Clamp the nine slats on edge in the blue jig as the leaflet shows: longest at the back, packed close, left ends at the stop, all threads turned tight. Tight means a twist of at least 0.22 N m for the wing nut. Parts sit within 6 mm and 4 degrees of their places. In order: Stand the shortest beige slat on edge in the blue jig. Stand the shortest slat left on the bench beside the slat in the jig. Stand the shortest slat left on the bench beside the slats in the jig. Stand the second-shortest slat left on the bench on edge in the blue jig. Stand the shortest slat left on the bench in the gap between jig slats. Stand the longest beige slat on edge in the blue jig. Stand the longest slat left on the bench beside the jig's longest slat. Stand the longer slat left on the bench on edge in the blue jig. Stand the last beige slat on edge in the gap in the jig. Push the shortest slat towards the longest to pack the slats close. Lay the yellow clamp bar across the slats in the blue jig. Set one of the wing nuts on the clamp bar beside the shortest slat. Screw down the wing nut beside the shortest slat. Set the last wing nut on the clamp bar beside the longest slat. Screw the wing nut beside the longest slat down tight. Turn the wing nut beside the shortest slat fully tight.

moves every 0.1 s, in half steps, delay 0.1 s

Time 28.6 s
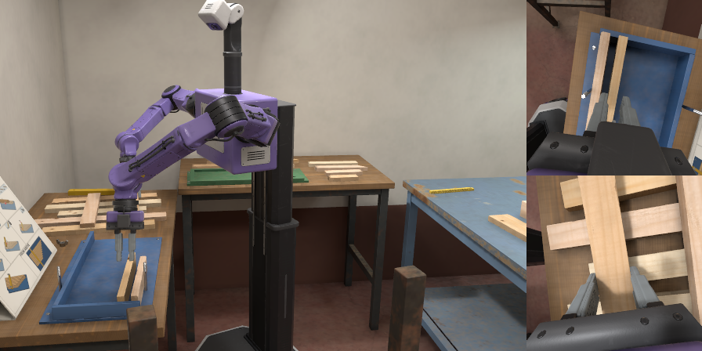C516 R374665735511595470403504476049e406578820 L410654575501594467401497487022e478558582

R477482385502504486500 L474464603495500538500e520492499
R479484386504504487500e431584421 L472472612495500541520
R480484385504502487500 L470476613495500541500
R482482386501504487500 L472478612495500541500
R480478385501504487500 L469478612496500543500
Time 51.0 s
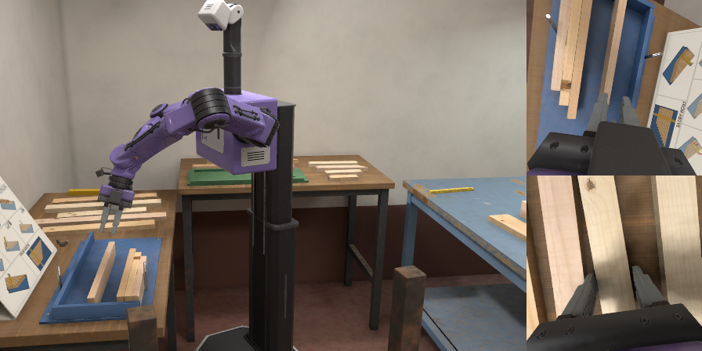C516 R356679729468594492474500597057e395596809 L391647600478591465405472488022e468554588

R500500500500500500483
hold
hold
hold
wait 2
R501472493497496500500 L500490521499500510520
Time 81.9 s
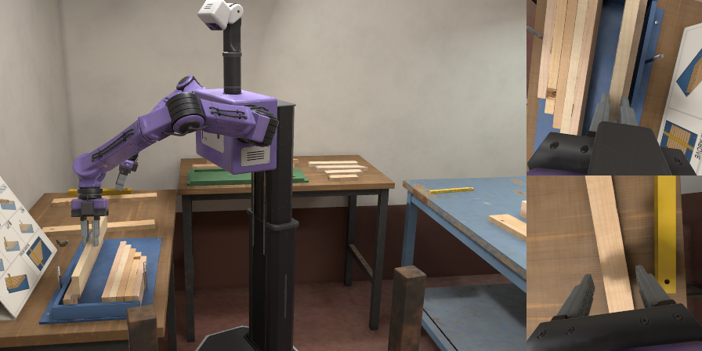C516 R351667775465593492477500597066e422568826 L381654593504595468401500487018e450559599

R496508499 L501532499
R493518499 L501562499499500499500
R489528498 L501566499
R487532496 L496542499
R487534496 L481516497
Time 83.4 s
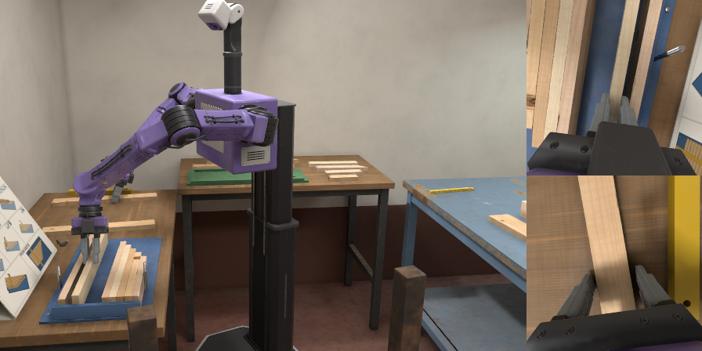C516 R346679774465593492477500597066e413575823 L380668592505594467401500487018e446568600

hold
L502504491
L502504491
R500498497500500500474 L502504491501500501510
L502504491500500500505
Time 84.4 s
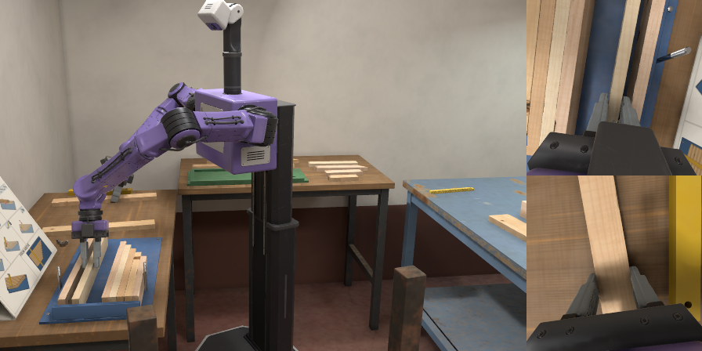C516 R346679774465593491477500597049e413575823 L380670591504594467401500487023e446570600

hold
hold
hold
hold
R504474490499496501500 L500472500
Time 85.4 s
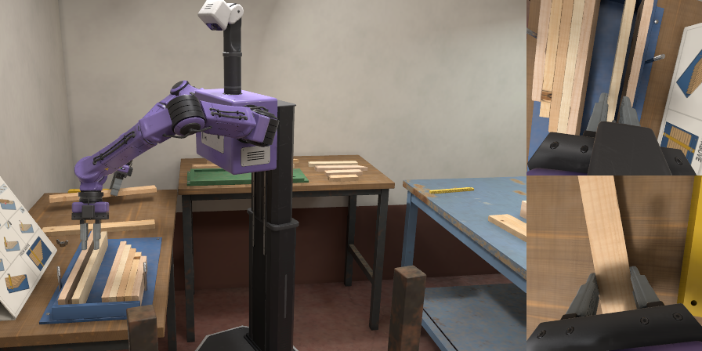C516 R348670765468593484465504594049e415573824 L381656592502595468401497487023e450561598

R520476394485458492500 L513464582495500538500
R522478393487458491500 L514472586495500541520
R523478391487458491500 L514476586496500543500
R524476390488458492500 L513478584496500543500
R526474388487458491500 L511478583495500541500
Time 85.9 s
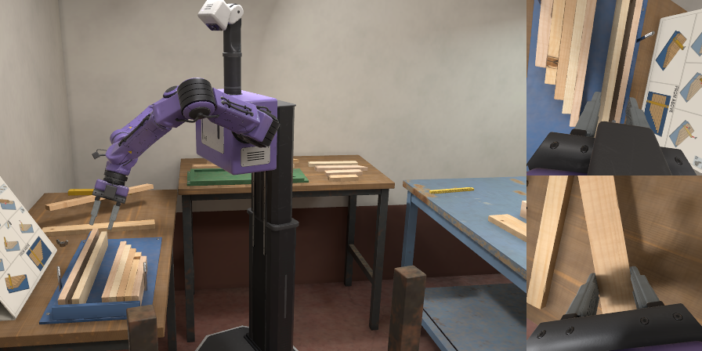C516 R353663738485592464434518573049e407578820 L384646611472589463407465488043e458549596

R525472383488458489500 L507478585495500541500
R525470380489460488500 L503478583495500541500
R527468378492460488500e433546437 L500478584496500543500
R527466378492460488500 L496478582496500543500
R528464377492458488500 L491480581495500541500
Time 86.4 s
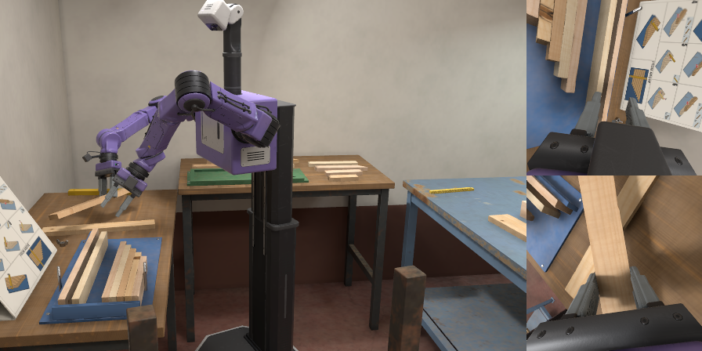C516 R358658713505590456417528549049e393587809 L385641629447575460422439490043e455545602

R528462377491458486500 L488480581495500541500e444504568
R528462377492460488500 L486480579495500541500e444506574
R528464380494460486500 L488482564496500534500
R528464380496460486500 L491488549496500526500
R529462381496460486500 L496492526498500514500
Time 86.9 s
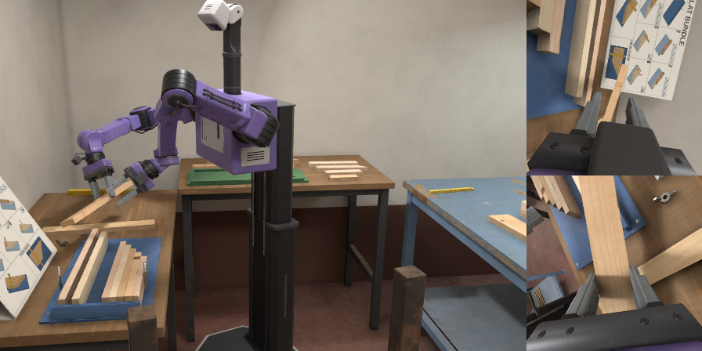C516 R365649682533585459410541514049e378595786 L382636648425551458446416493043e444546617

R527462384498460487500 L499498510
R523468403499466489500
R518476427500476492500
R509486460498488496500
R505492486
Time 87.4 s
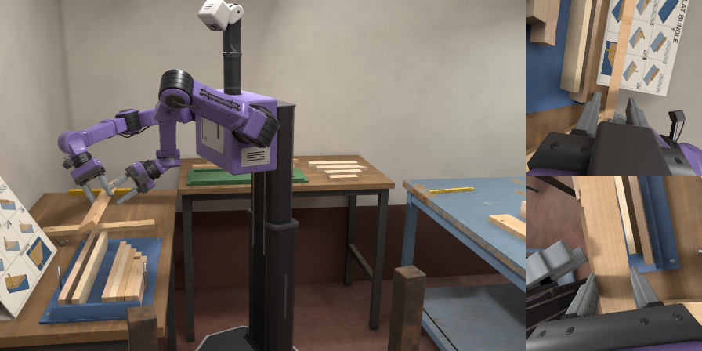C516 R371642660550581470414550490049e371593757 L381636650423548457450414493043e441546621

hold
L501498501
hold
L500500497
L485508492499500501500
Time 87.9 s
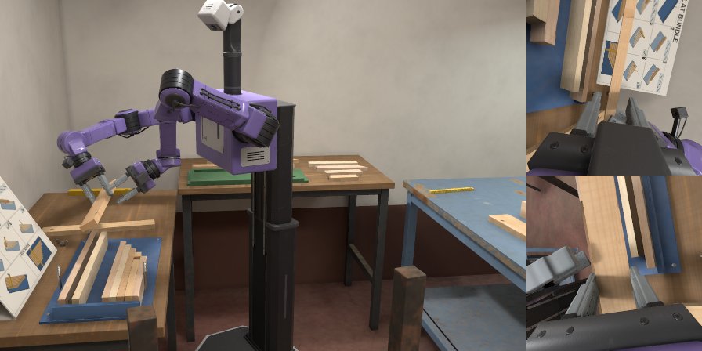C516 R371641659551581470414550489049e371593755 L382635650423548457450414493043e441546621

L472518486499500501488
L467520483
L471518484500502500500
L482510490
hold
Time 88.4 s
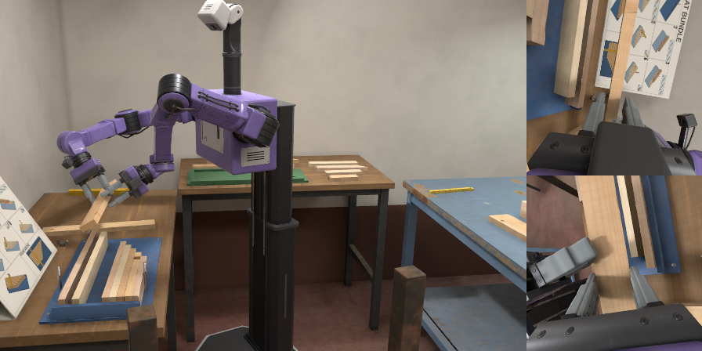C516 R371642659551581470414550489049e371593755 L376639647423547457451413494031e440549620

hold
R500498500 L501500501500500500479
hold
hold
hold
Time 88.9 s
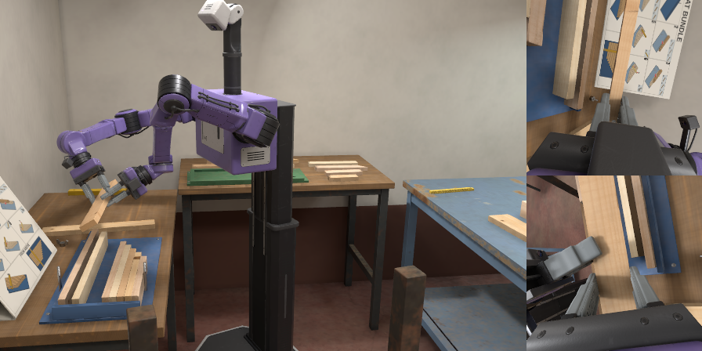C516 R371641659551581470414550489049e371593755 L375639647423547457451413494017e440550620

hold
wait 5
R500500500501500499513 L500498503
hold
hold
hold
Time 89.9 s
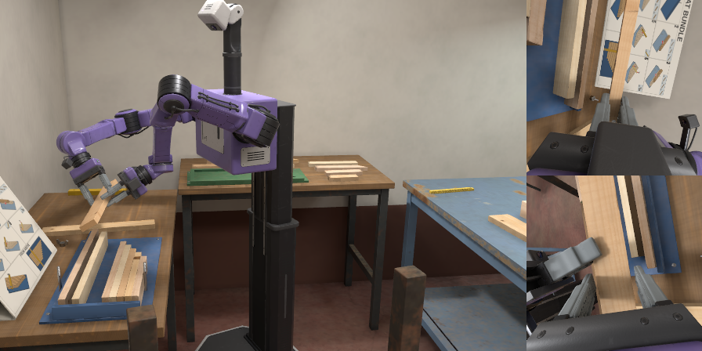C516 R371641659551581470414550489062e371593754 L375639647423547458450413494018e440550620

R492486509500500500504
R476458524499502501500e495484517
R466438547499510504500e495478547 L502502491501500496500
R467434572499518507500 L504508474501500487500
R482454592501528511500 L509514454503500476500
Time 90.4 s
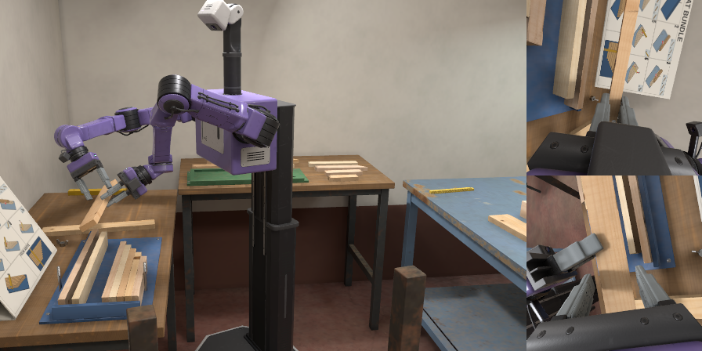C516 R368637661550581469414550490066e371591758 L375639647423547458450413494018e440550620

R501478600502534513500 L512518436504500469500
R519504598502538513500 L515518427507498463500
R527524592502540513500 L515520424505498462500
R531542585502540513500 L515518424507500460500
R532558578505540513500 L515518424505500462500
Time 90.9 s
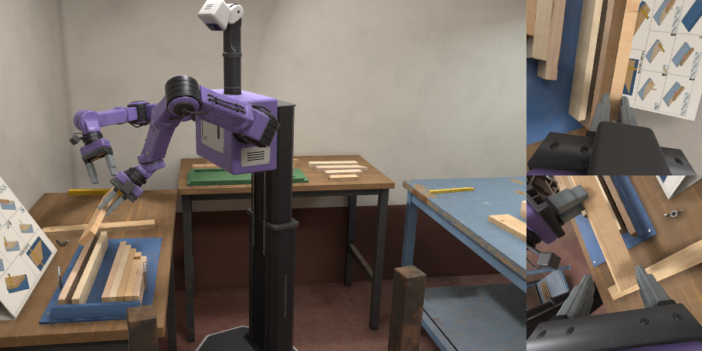C516 R367631684531585458410540515066e377588787 L378644632438567459430429491018e448549607

R533574568505540513500 L515518424505500462500
R532590554508540512500 L515520424504498460500
R530594538508538512500 L516518423505498459500
R522584523508538512500 L515518424507498460500
R512566511508540512500 L516518426507500460500
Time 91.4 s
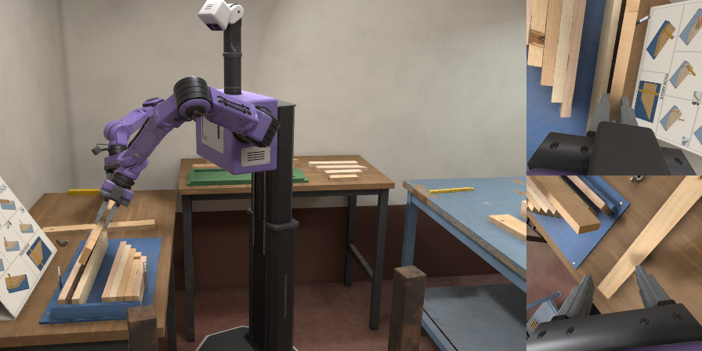C516 R374649699508589456416530545066e388589804 L381649615462585462411455489018e455549599

R506548503509540511500e497524489 L517518424505500462500
R500534497509540511500e491528481 L519516425505500462500
R494522492509540511500 L518514427505500462500
R488514489510542509500 L515512436504500466500
R488506486510542509500 L512508448501500472500
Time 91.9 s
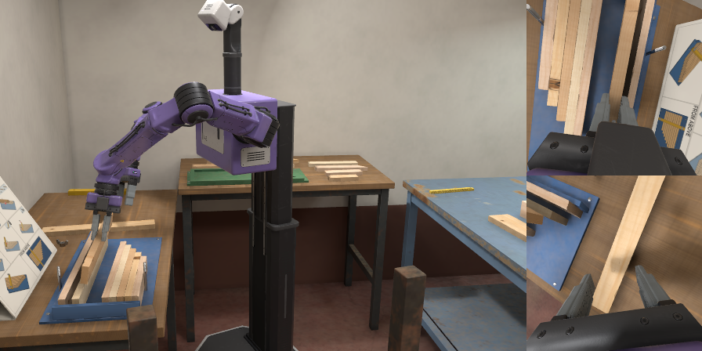C516 R375660700486592463432519571066e387594802 L385653597491594467402486487018e456553597

R487502485513542509500 L507504466500500482500
R487500485513540509500
R484504485513540506500
R484510485513540506500
R481520485513534504500 L500500500500500500500
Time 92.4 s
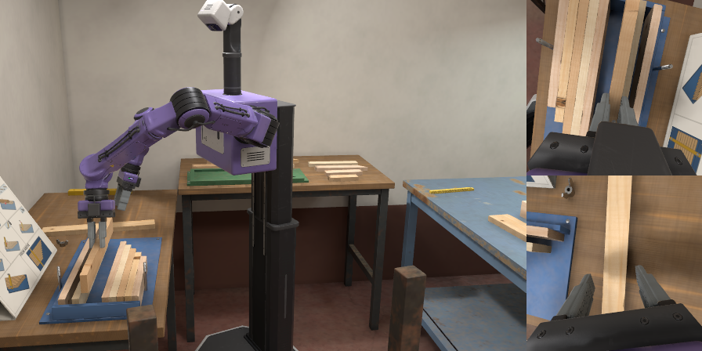C516 R372661697472593477456508589066e381598790 L387654590504595468401500487018e454556597

R482528487510526504500 L500500500
R485526492506516503500
R491516498
hold
hold
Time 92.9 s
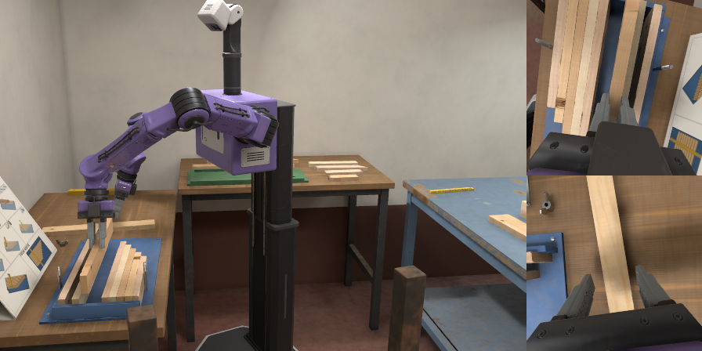C516 R368666694466594491476500597066e377601781 L386654590504595468401500487018e454556597

R503500500500500500500
hold
hold
R497508500 L500532500
R493516499 L500560500
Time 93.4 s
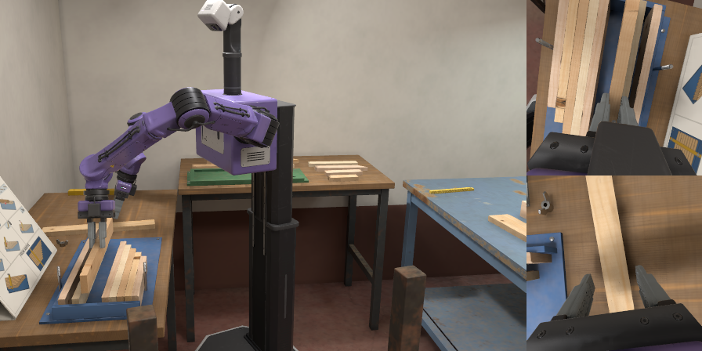C516 R368667694466594492477500597066e377601780 L387654590504595468401500487018e454556597

R489526498e506516497 L503564500
R487532496e507520495 L497540497
R489536498 L480518498
R490534499 L464504498
R489532498 L464498498
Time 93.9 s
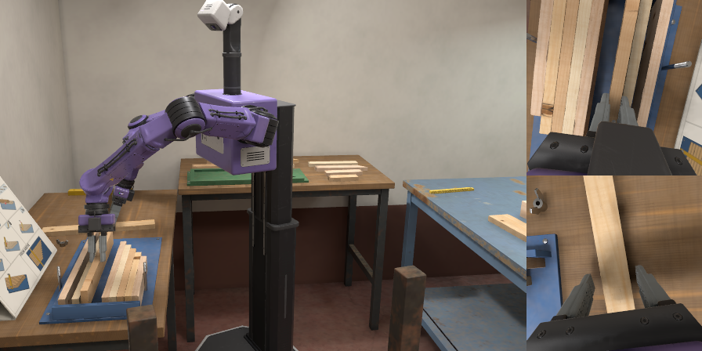C516 R366673693466594492477500597066e378604780 L385665589504595468401500487018e450563598

R489530498 L476498497
R491524498 L506498500
R494516497 L531500501
R499508499 L533508500
L518518498
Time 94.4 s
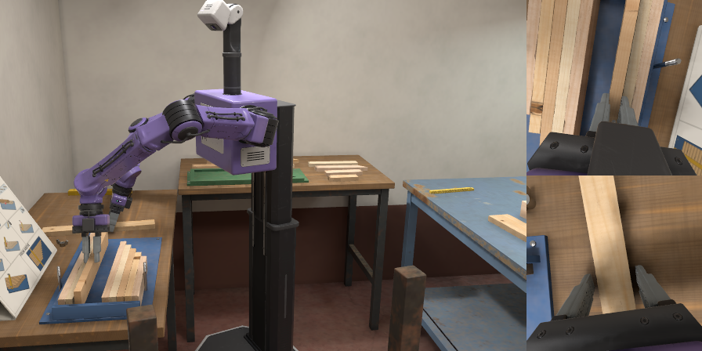C516 R364679692466594492477500597066e379607778 L383665589504594467401500487018e449564599

L504522496
L500522492
L500516492
L501510493
R500500497500500500474 L502506491500500500510
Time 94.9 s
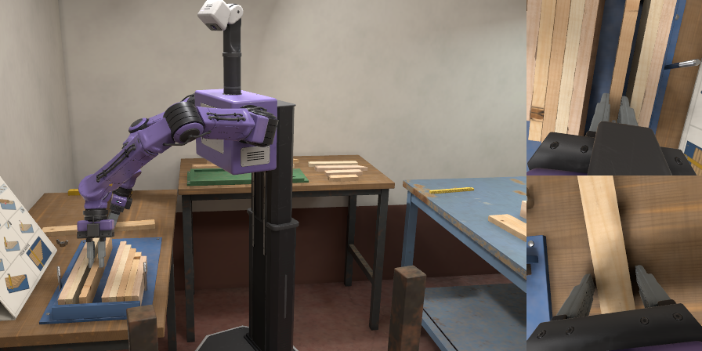C516 R364679693466594492477500597066e379607778 L385669589504594468401500487018e449566598

R500500497 L502504491500500500505
hold
hold
L500500503
hold
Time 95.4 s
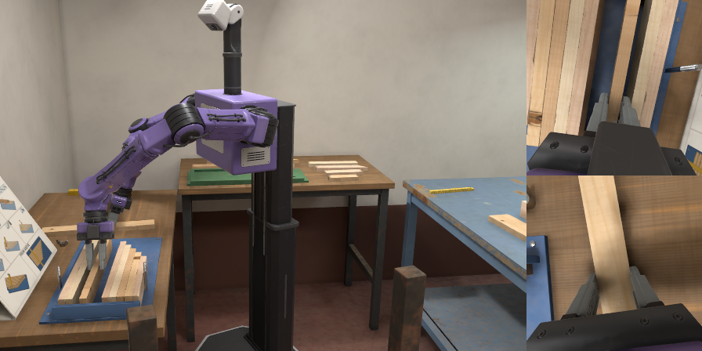C516 R364679692466594492477500597049e379607778 L385670588504594467401500487023e449566598

hold
hold
R499476501499494499500 L500474500
R499454504496486499500 L501444501
R496444507491474498500 L500410506500500503500
R498452511487466496500 L502398518500500508500
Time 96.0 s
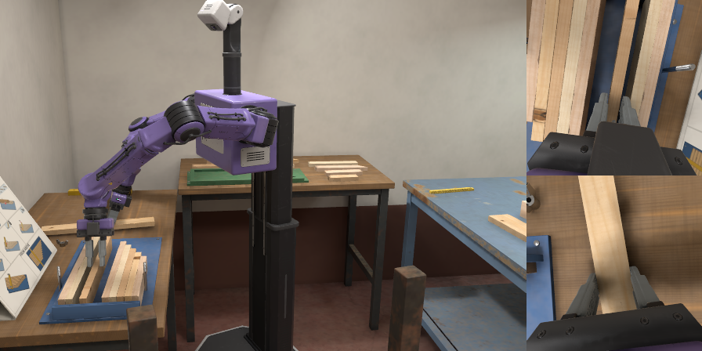C516 R363676693467594489473501596049e379605780 L385666588504594467401500487023e450563598

R498466511486462495500 L505412542498500520500
R498474511486460495500 L506440568496500531500
R496484513487458494500 L507464585495500538500
R496488513488458492500 L507474590495500541520
R496490513487460491500 L509478592495500541500
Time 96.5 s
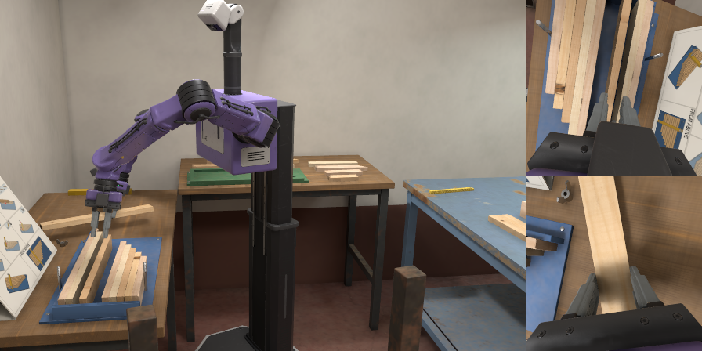C516 R363668695475593473448511585049e382599793 L386649597490593466402485487023e459550596

R499490513488460489500 L507478590495500541500
R501490511488460489500 L503478589495500541500
R502488507491460489500e509496514 L499478588496500543500
R501486501491460489500 L496478588496500543500
R504484496492460488500 L493478588496500543500
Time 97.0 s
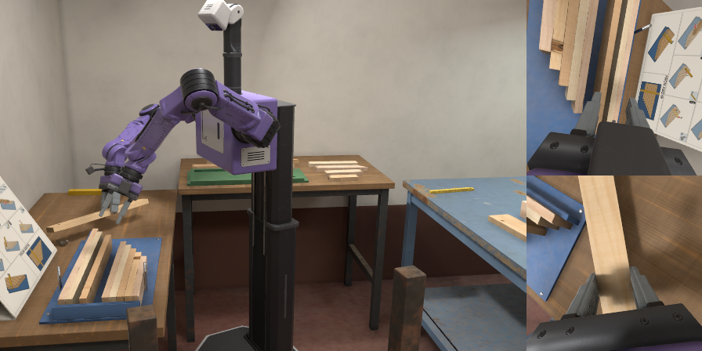C516 R363666698497591458423524559049e386595799 L387643619458582461414450489043e459543599

R509478481492460488500 L489478587495500541500
R515468465492458488500 L483478587494500543500
R520456437494458486500 L482480586494500543500
R521444411494460486500 L480480582495500541500
R520438394496460486500 L482484567496500534500
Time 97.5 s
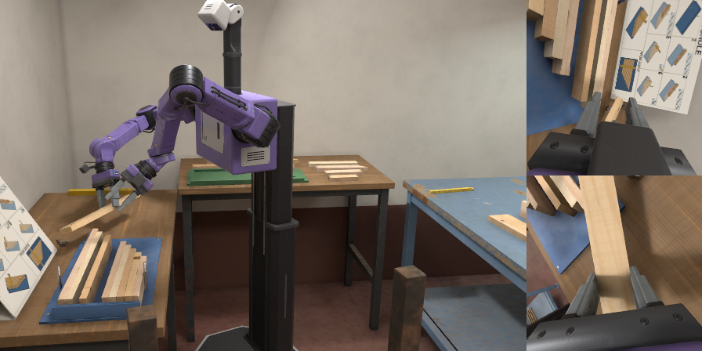C516 R365660692521587456411536529049e382596793 L384638640433561458436424492043e448542613

R520438391496460486500 L485488549498500526500
R517438392496460486500 L493492529498500514500
R516442396498462487500
R514450413498468490500
R510462436498476493500
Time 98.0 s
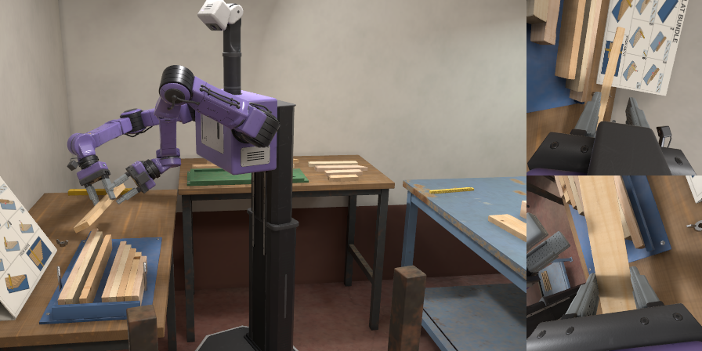C516 R369648670542583464411546502049e372594766 L382635650423548457450414493043e441543625

R505478464498486496500
hold
hold
hold
hold
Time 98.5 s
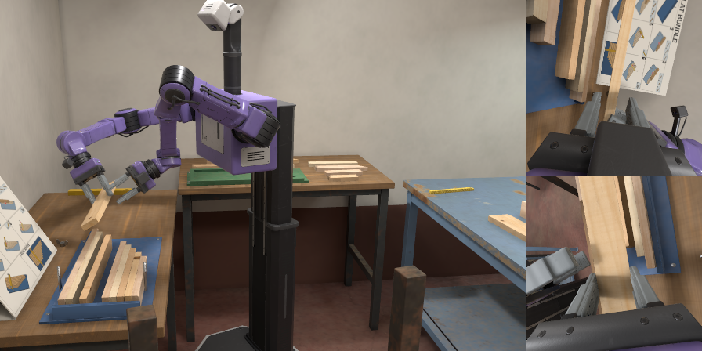C516 R371641659551581470414550489049e371592754 L382635650423547457450413494043e441543625

hold
R501498499501500499500
R500498500 L501500499
L500500497
hold
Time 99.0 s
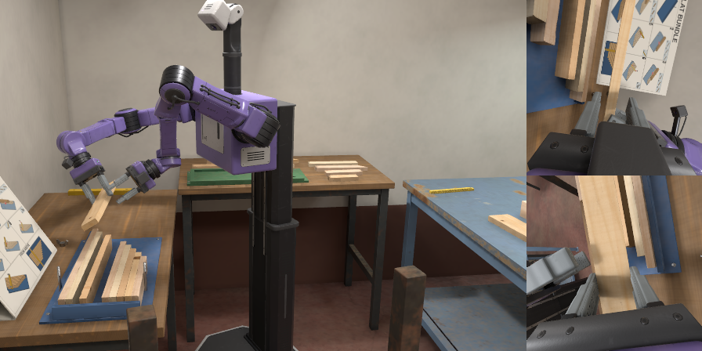C516 R371641659551581471414550489049e371592754 L382635650423547457450413494043e441543625

hold
hold
L485510492
L472518486500500500488
L466522480
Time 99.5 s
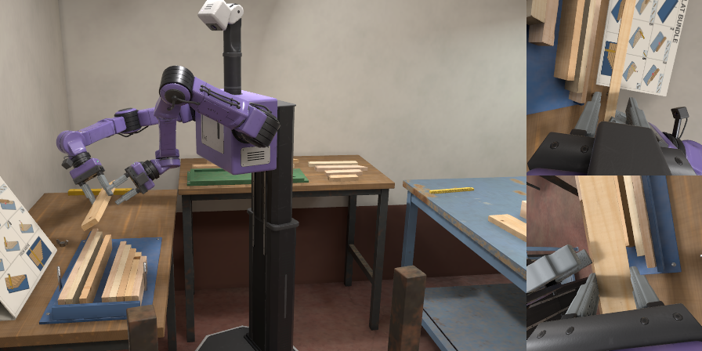C516 R371641659551581471414550489049e371592754 L380636649423547457450413494043e441544624

L471518482
L482512490
L493504496
hold
L501500501501500501479
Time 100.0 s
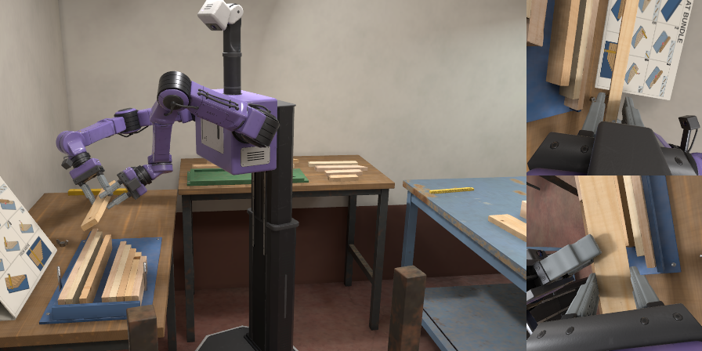C516 R371641659551581471414550489049e371592754 L375639646423547457450413494031e439547623

L500500500
hold
L500498500500500500500
hold
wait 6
R503500500500500500513
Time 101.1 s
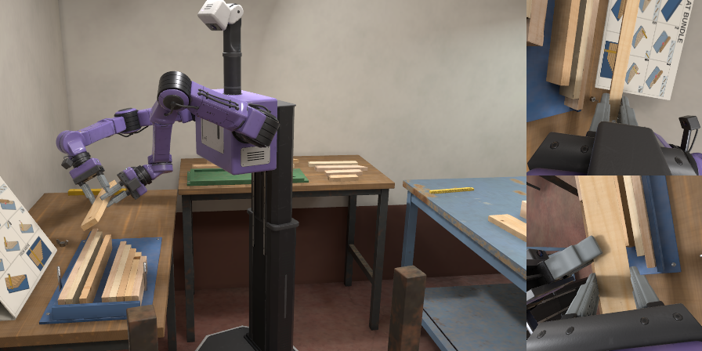C516 R371641659551581471414550489049e371592754 L375639646423547457450414493017e439548623

hold
hold
R500500500
R489488512499502501492
R470468530500506503500
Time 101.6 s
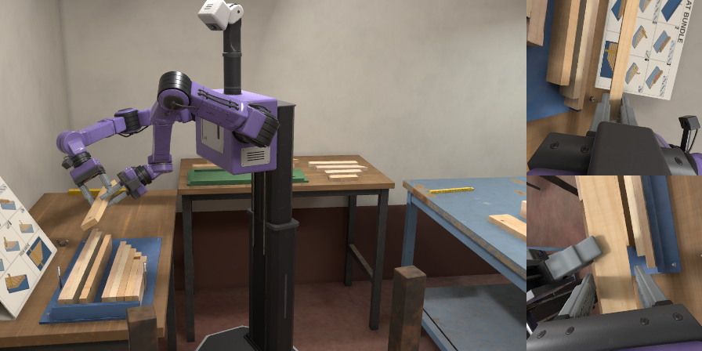C516 R371641659551581471414550489062e371592754 L375639646423547457450413493017e440548623

R453456558499514504500e499486561 L504502490500500494500
R449462583499522507500 L507508469502500483500
R450480603501532511500 L514514443504500471500
R454498610502536513500 L520520424507500463500
R460512612503540511500 L524522414507500460500
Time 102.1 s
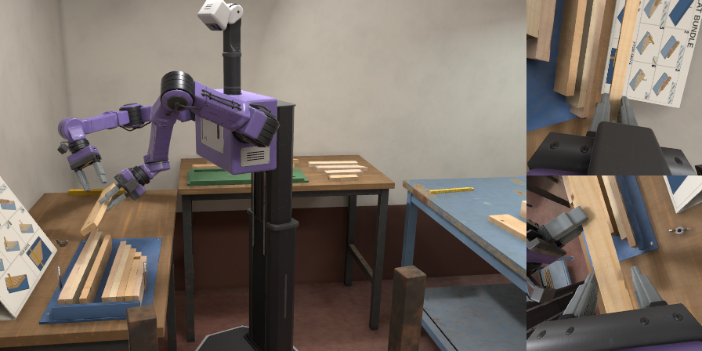C516 R360634676541583463411545504054e372589770 L377642640430557458440420492017e443547617

R463520612503540511500 L525522410506500457500e556498429
R462522614505540513500 L524522411505500456500e551500441
R460524615505540513500 L525522412506500454500
R460524615506540511500 L524520411506498454500
R459528617506540511500 L524520411508498456500
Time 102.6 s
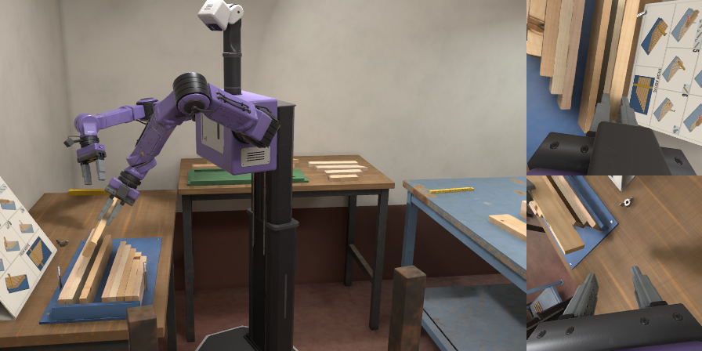C516 R351639702518588455413536534054e382587797 L382647619454580461416447489017e454546602

R459528617508540510500 L525520410505500456500
R459530617509540511500 L527520411505500456500
R458530615509540511500 L527518411505500456500
R458532615509540511500 L527516411505500456500
R458530618510540509500 L524514419505500459500
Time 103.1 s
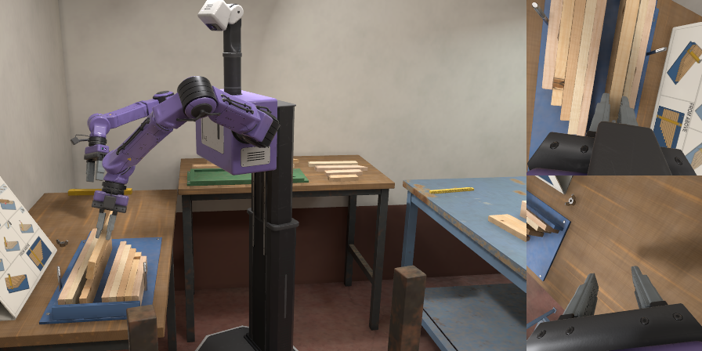C516 R341646729496591458426526562054e397582813 L388652598486593465403480487017e459548597

R459530620512540508500 L520512437505500467500
R459528620512540508500 L512506460503500479500
R461528621512540508500 L507502480
R462526622513540506500e532484515
R462524622512542505500e527484511
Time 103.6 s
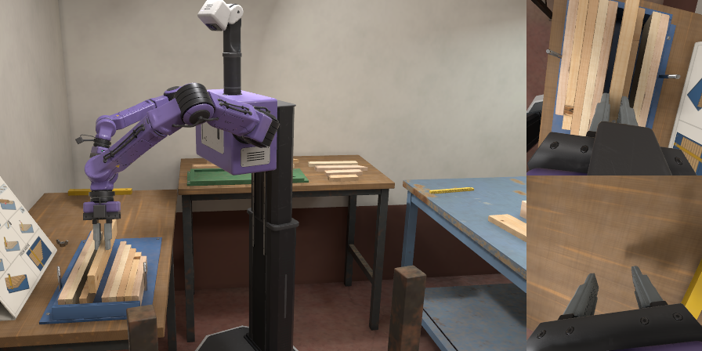C516 R332653756479593470448515584054e407578821 L391654587504595468401500487017e457553596

R462524622512542505500e519486509
R462526622513540504500e513494506
R462530619513540504500e504496501
R462536617514538502500
R465540598511532502500
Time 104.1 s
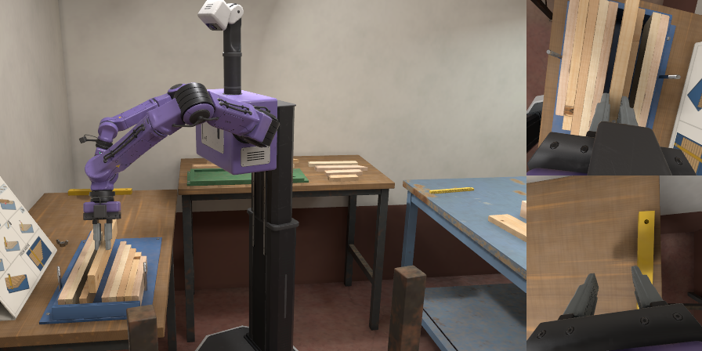C516 R323659785469594488478505597054e412576823 L391654587504595468401500487017e457553596

R471542568510524501500
R481536539
R489520515504506501500
hold
hold
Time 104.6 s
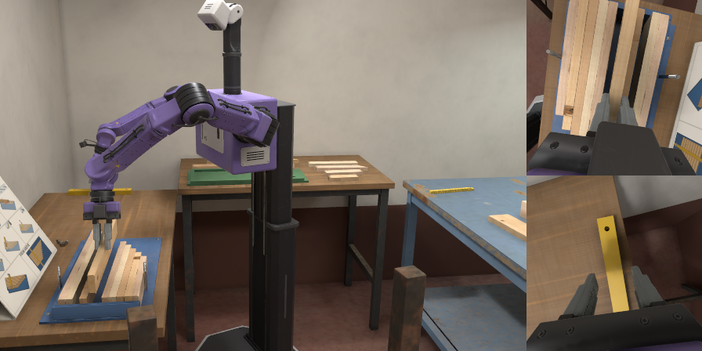C516 R318667797468595498492500600054e408578821 L391654587504595468401500487017e457553596

hold
hold
R497508500 L500532500
R494518500 L501562499
R490528499 L501564499
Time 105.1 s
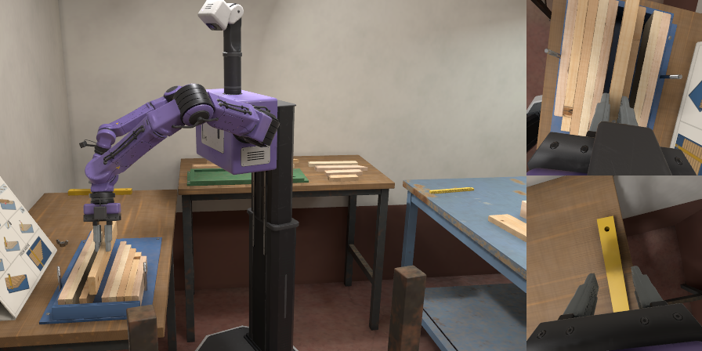C516 R318667797467594498492500600054e408578821 L391655587504595468401500487017e456553596

R489532498 L497540497
R489534498 L479516497
R490534499 L464506498
R489532501 L463500496
R490530499 L477500498
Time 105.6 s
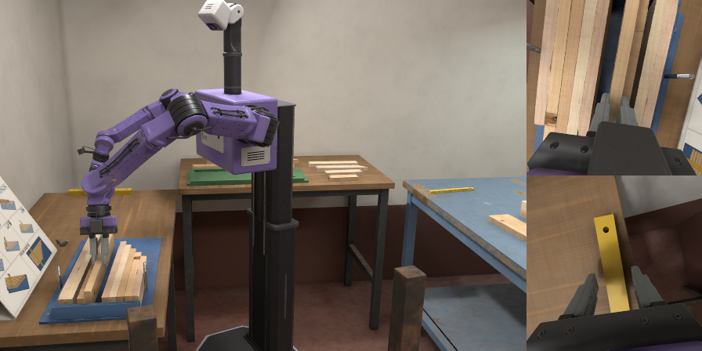C516 R315675796468595498492500600054e404581818 L388665586505595468401500487017e452561597

R491526498 L506498500
R496518499 L530500503
L533508500
R500502500 L520516496
L505522494
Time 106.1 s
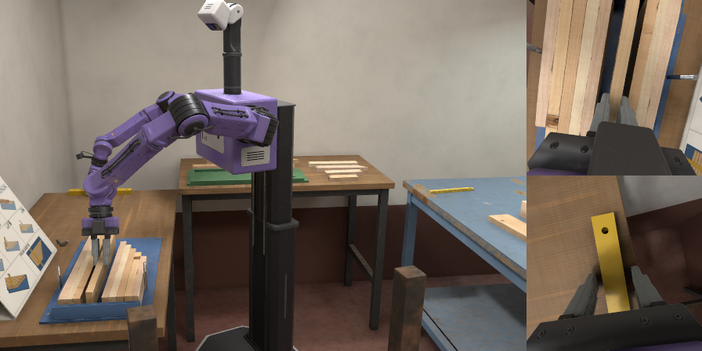C516 R314679796467595498492500600054e401584816 L390666586504595468401500487017e452560596

L500522494
L498516493
L501510493
hold
hold
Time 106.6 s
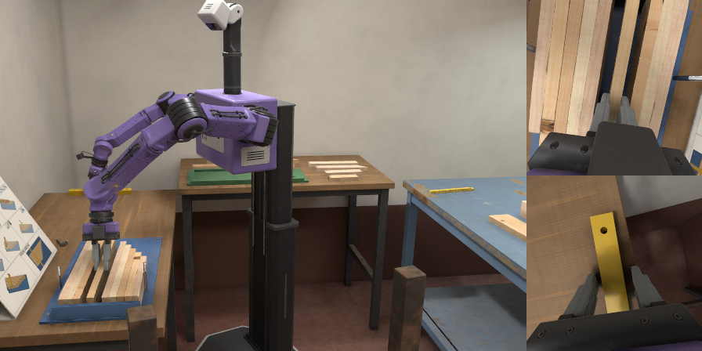C516 R314680797467595498492500600054e401584816 L390669586504594467401500487017e451563596

R499498499500500500466 L501504493500500500510
L501504493500500500505
hold
hold
hold
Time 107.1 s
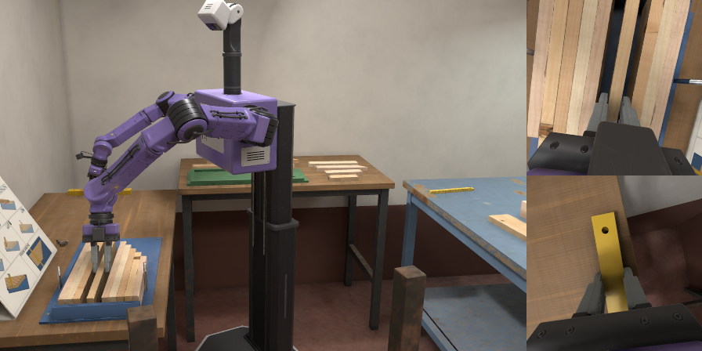C516 R313679796467595498492500600031e401584816 L390670584504594467401500487022e452563596

hold
hold
hold
hold
hold
R503498500
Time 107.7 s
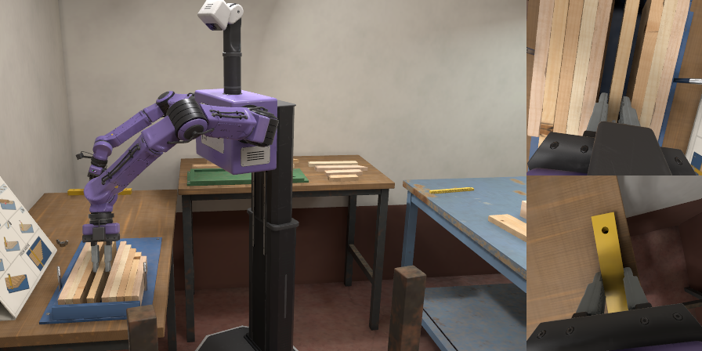C516 R313679796467594498492500600031e401584816 L390670585504594467401500487022e452563596

hold
hold
hold
R503474494500502500500 L500464500
R506452484500508500500 L507434501
